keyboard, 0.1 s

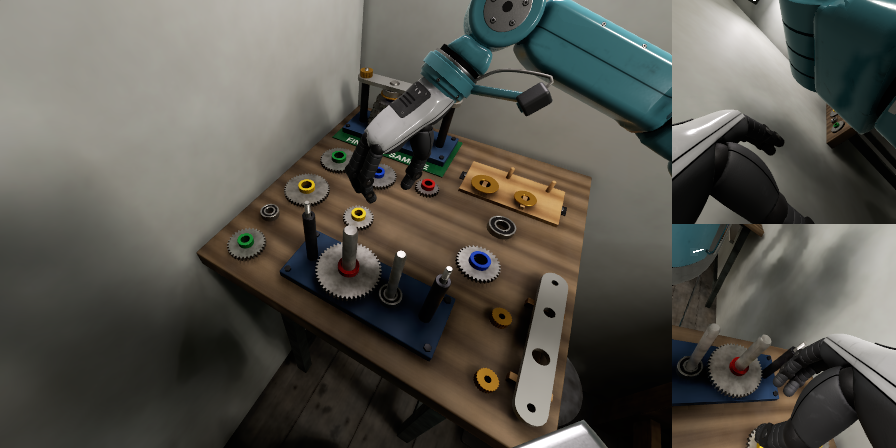R 73 299 322, -1 100 -1, -95 -1 -31, 42, tips 15 18 124, 24 75 125, 7 75 126. L -360 227 -130, 10 88 47, -20 48 -85, 96, tips 15 12 123, 21 -106 124, 4 -106 125. Base. Head -16 50. Camera 433, 0 76 65, 100 0 0

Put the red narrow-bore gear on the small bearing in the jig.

R> d12 f10 w16
